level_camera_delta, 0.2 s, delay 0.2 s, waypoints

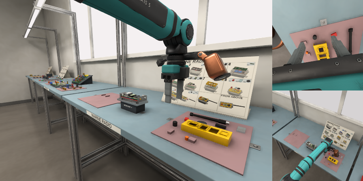R 142 114 458, -1 100 0, 72 0 69, 70. Camera 216, 0 18 98, 100 1 0

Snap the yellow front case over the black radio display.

R571537424500499499500
